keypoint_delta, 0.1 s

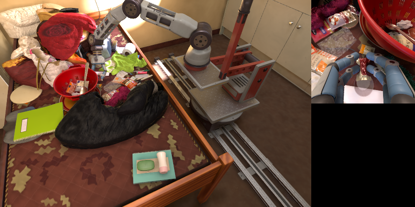R -407 863 1033, 3 81 -58, -99 -7 -15, 16, tips 19 -16 147, 18 16 147, -18 16 147, -18 -16 147. Base. Camera 1504, -1 74 67, 100 1 0

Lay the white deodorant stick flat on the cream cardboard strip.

R500500500511501502489499498t500493500i500507500m500506499r500494500 B500500500
